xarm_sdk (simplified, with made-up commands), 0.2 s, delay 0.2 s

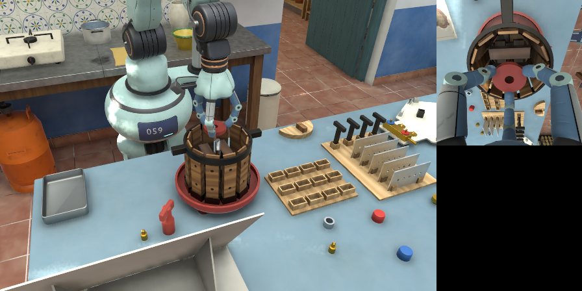R 450 74 220, 1 0 -100, -84 54 -1, 48, tips 0 -31 146, 28 16 146, -29 17 146. Base. Camera 1129 -180 687, -75 29 -59, 36 93 1
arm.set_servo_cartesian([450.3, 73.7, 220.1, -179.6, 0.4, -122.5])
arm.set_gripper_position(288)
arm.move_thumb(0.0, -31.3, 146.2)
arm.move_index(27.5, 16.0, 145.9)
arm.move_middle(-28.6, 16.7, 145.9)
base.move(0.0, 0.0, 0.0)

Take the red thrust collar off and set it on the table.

arm.set_servo_cartesian([463.8, -31.1, 218.6, -179.9, 0.1, -136.0])
arm.set_gripper_position(200)
arm.move_thumb(0.0, -11.7, 138.7)
arm.move_index(4.3, 2.4, 134.6)
arm.move_middle(-4.5, 2.1, 134.4)
